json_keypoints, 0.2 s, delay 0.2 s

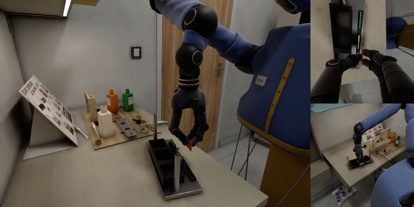R 558 130 115, -6 -1 -100, -99 -9 6, 0, tips 0 -12 175, 15 9 178, -15 9 177. Base. Camera 752 592 401, -17 -93 -31, -98 18 0
{"arm": {"points": [564.8, 130.5, 234.3, 567.8, 130.6, 114.0, 547.9, 128.7, 115.1], "thumb": [0.0, -11.7, 175.5], "index": [15.2, 8.8, 177.5], "middle": [-15.2, 9.1, 177.0]}, "base": [0.0, 0.0, 0.000]}

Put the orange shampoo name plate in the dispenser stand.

{"arm": {"points": [574.4, 175.1, 198.3, 577.9, 176.0, 77.9, 557.4, 174.4, 79.0], "thumb": [0.0, 12.5, 161.9], "index": [15.2, -11.3, 167.5], "middle": [-15.2, -9.7, 167.5]}, "base": [0.1, 0.0, 0.000]}
